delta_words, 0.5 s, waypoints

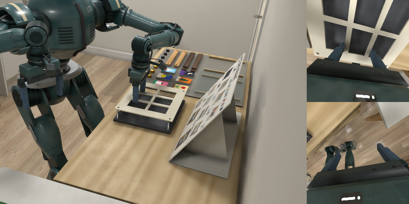R -308 529 889, 0 100 -1, -65 -1 -76, 110. L -12 637 1141, 0 100 0, -29 0 -96, 76. Base. Camera 1504, 4 51 86, 100 -7 0

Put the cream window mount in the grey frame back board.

R right 0 L left 2 down 14 away 1 tipaway 1 close 10 B500500500
